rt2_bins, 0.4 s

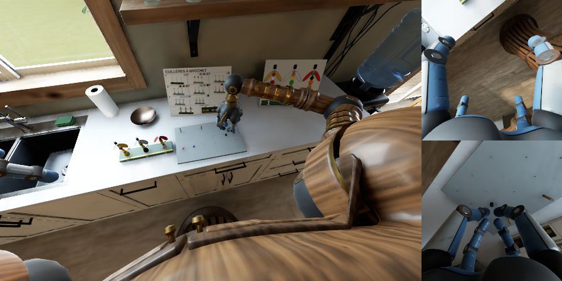R 564 -270 98, 0 0 -100, 100 0 0, 20, tips 0 -19 179, 20 0 179, 0 20 179, -20 0 178. L 265 359 485, 0 0 -100, 15 -99 0, 195, tips 0 110 179, 110 0 179, 0 -110 179, -110 0 179. Base. Camera 101 -21 749, 52 -17 -84, -30 -95 0

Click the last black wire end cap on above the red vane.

0 127 128 106 128 128 128 229 128 128 128 128 128 128 128 128 128 128 128 128 128 128 128 128 128 128 0 128 128 128 128 128 128 128 128 128 128 128 128 128 128 128
